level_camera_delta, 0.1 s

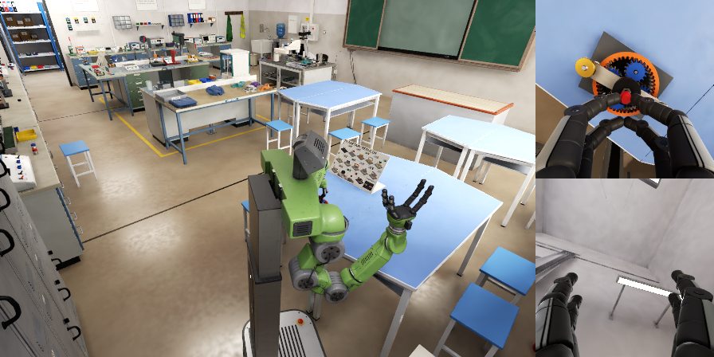R 464 539 824, -7 -99 -10, -96 9 -28, 126, tips 18 -74 147, 18 74 147, -18 74 147, -18 -74 147. L 339 1116 1620, 1 100 0, 93 -1 -36, 11, tips 18 14 146, 18 -13 145, -18 -7 143, -18 6 143. Base. Camera 1233, 0 51 86, 100 0 0

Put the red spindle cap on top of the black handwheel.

R500500500t500500500i500500500m500500500r500500500 L502501499500500500489t500493497i500510496m500504498r500496499 B500500500
